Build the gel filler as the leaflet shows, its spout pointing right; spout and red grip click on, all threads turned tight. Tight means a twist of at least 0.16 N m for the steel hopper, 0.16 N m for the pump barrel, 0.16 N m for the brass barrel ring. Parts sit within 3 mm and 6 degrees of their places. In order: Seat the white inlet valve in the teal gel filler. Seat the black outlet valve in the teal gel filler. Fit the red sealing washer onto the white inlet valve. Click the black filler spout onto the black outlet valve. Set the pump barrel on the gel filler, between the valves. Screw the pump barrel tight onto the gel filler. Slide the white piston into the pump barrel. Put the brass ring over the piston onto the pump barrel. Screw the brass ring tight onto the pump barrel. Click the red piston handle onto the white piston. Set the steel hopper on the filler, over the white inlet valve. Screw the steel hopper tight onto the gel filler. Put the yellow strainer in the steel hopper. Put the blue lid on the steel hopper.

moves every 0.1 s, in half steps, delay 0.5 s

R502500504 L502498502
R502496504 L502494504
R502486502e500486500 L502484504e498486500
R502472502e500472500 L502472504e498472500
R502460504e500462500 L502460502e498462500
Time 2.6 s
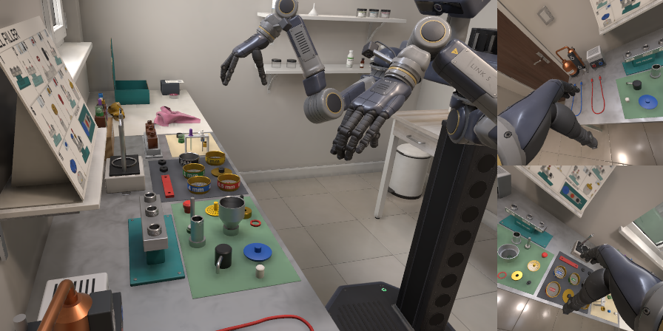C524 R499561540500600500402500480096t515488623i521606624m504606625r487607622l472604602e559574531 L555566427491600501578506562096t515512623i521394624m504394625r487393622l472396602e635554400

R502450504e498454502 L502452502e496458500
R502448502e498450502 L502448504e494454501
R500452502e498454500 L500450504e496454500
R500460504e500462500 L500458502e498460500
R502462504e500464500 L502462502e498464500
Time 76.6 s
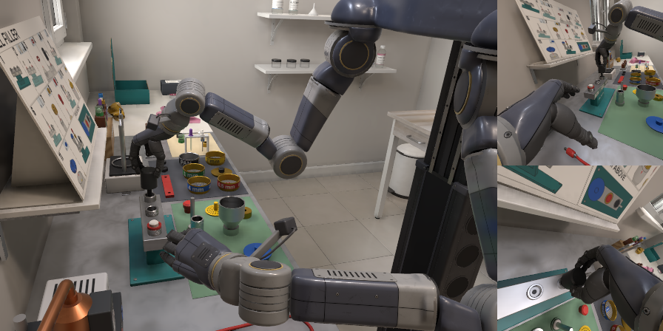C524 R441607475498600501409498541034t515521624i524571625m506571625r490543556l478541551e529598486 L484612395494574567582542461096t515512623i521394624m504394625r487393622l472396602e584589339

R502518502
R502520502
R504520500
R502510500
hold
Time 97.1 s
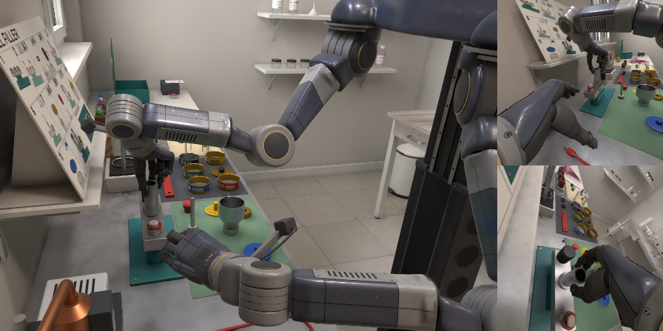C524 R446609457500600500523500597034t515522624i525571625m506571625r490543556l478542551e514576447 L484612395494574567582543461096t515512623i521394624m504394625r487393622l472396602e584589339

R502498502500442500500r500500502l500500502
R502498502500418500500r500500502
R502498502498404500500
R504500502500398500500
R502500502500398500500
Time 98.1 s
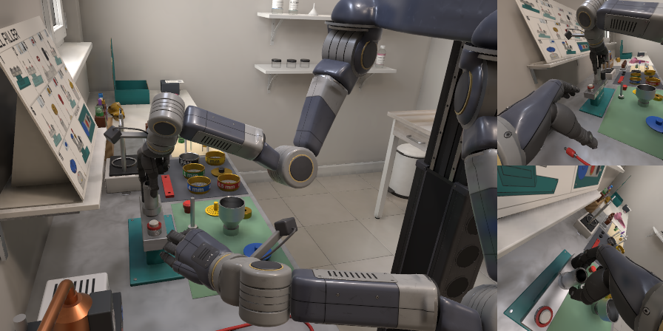C524 R446609457500600500446500584043t515518624i524576625m507576625r490540565l478539560e530591453 L484612395494574567582543461096t515512623i521394624m504394625r487393622l472396602e584589339

R500500504498398500500
R500500502498398500500
R500500502498398500500
R500498502500398500500
R502498502500398500500
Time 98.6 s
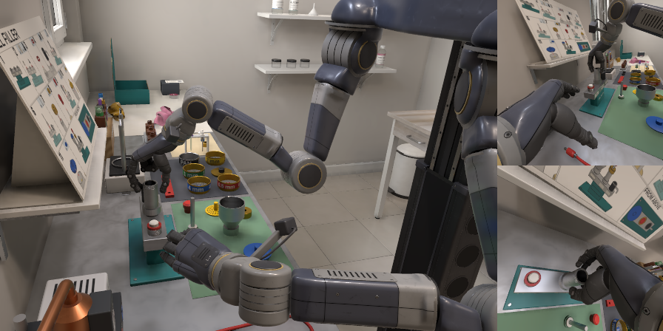C524 R446609457501600500400501503043t515518624i524576625m507576625r490540565l478539560e537598466 L484612395494574567582543461096t515512623i521394624m504394625r487393622l472396602e584589339

R502498502498398500500
R502498502498398500500
R502498502500398502500
R500498502500404502500
R500498500500420500500e445446546
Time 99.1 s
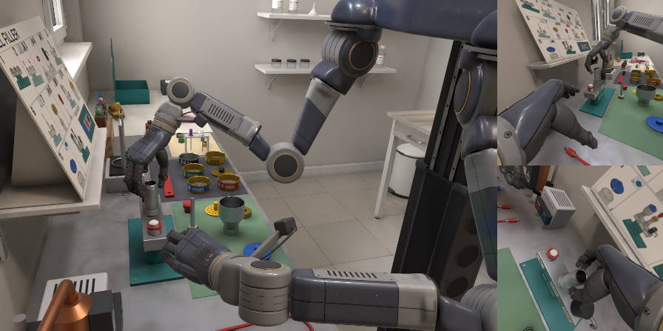C524 R446610457501600500441501419043t515518624i524576625m507576625r490540565l478539560e524594471 L484612395494574567582542461096t515512623i521394624m504394625r487393622l472396602e584589339

R502498500500434500500e455450561
R504500504498440500500e459446551
R502500502498440500500e459436533
R502500502500444500500e462434516
R502500502500466500500
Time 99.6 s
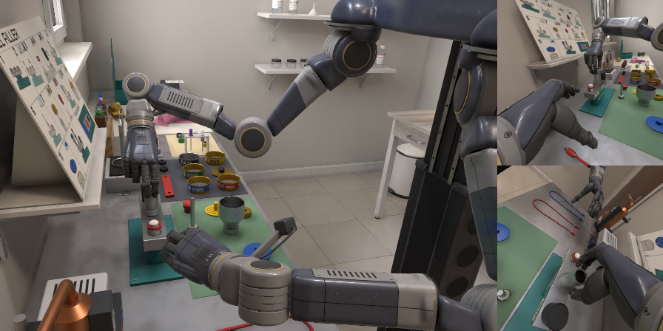C524 R445609458500600500533500406043t515518624i524576625m507576625r490540565l478539560e505580478 L484612395494574567582542461096t515512623i521394624m504394625r488393622l472396602e584589339

hold
R504498500
hold
Rt500504500i500496500m500496500
Rt500505500i500495500m500495500
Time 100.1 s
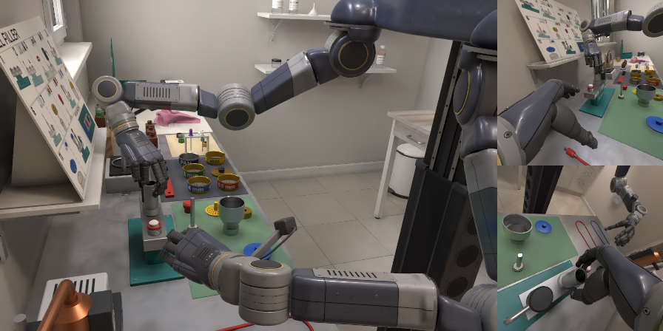C524 R445609458500600500581500441043t515518624i524576625m507576625r490540565l478539560e494565489 L484612395494574567582542461096t515512623i521394624m504394625r487393622l472396602e584589339

Ri500495500m500495500
Rt500504500i500495500m500495500
Rt500503500i500495500m500495500
Rt500504500i500495500m500495500
Rt500501500i500499500m500495500
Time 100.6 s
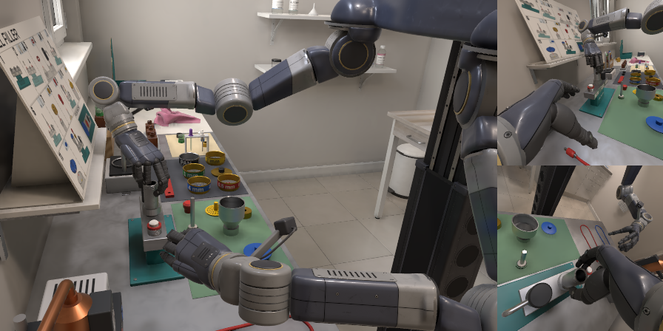C524 R445609458500600500583500445040t515519624i524574625m507574625r490540565l478539560e493563489 L484612395494574567582542461096t515512623i521394624m504394625r487393622l472396602e584589339

Rt501509498i499495498m500496498l500500499
Rt502520494i499490497m499492496r500501498l500500497
Rt503528490i498486495m499488494r500500497l501500497
R502498502500504500500t502527491i498486496
R504498500500526500500i498485496m500487495r500500497l501501498
R504498500500552500500r500500497l501501498
R504498502500576500500t503523493i498487497m500489496l500500498
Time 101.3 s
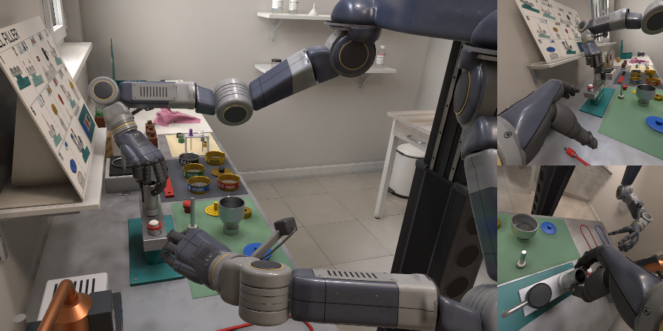C524 R446609458500600500583500445028t515524624i524567625m507567625r490540565l478539559e493564489 L484612395494574567582542461096t515512623i521394624m504394625r487393622l472396602e584589339

R504500502500594500500t503519495i499490497m499491497r500500497l500500498e558572534
R504500502500600500500t504520494l500500498
R504500500500602500500t504523493i498488496m499489496r500501497l500501498
R504500500500602500500t504526491i498487496m500487495l500501498
R504500500500602500500t505527491i498486496
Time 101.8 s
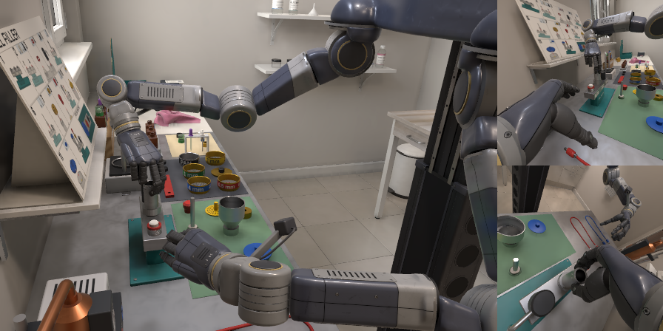C524 R445610458500600500565500424026t514526624i524567625m507567625r491540561l479540555e496568492 L484612395494574567582542461096t515512623i521394624m504394625r487393622l472396602e584589339

R504500500500602500500r499501499l500501499
R504500498500602500500
R504500498502602500500
R504500498502600500500r500502499
R504500498502600500500
